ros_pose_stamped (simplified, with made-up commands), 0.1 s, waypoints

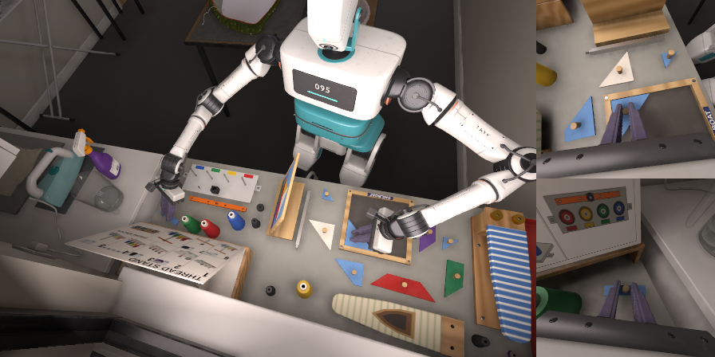R 675 -403 27, 56 -12 -82, -21 -98 0, 25. L 393 262 32, 11 -44 -89, -97 -25 0, 14. Base. Camera 707 268 1013, -32 -35 -88, -53 84 -14
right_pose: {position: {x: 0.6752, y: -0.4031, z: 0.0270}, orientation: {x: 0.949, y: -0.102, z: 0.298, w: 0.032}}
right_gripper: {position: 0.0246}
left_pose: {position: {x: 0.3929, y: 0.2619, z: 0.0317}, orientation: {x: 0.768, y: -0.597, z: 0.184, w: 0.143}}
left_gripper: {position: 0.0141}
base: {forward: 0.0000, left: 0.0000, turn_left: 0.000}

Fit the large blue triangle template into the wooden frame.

right_pose: {position: {x: 0.6751, y: -0.4031, z: 0.0271}, orientation: {x: 0.949, y: -0.097, z: 0.298, w: 0.033}}
right_gripper: {position: 0.0070}
left_pose: {position: {x: 0.3930, y: 0.2618, z: 0.0319}, orientation: {x: 0.770, y: -0.594, z: 0.185, w: 0.142}}
left_gripper: {position: 0.0301}
base: {forward: -0.0005, left: 0.0000, turn_left: 0.000}
